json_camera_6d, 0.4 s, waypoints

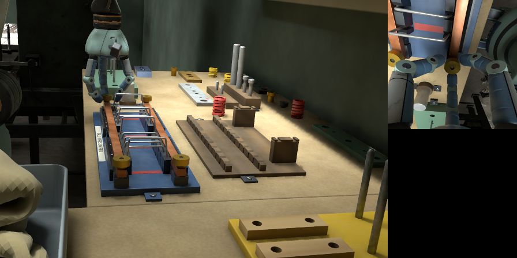R -197 -77 1043, -6 95 29, -99 -10 12, 28, tips 0 -22 146, 19 11 146, -20 11 146. Base. Camera 304, 7 -95 -30
{"arm": {"position": [-0.197, -0.077, 1.043], "rotation": [-0.148, 0.282, -0.948, -0.987, -0.104, 0.123], "gripper": 0.028, "thumb": [0.000, -0.022, 0.146], "index": [0.019, 0.011, 0.146], "middle": [-0.020, 0.011, 0.146]}, "base": [0.000, 0.000, 0.000]}

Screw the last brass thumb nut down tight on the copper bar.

{"arm": {"position": [-0.197, -0.077, 1.042], "rotation": [-0.151, 0.282, -0.947, -0.986, -0.104, 0.126], "gripper": 0.026, "thumb": [0.000, -0.020, 0.146], "index": [0.017, 0.010, 0.146], "middle": [-0.018, 0.010, 0.146]}, "base": [0.000, 0.000, 0.000]}
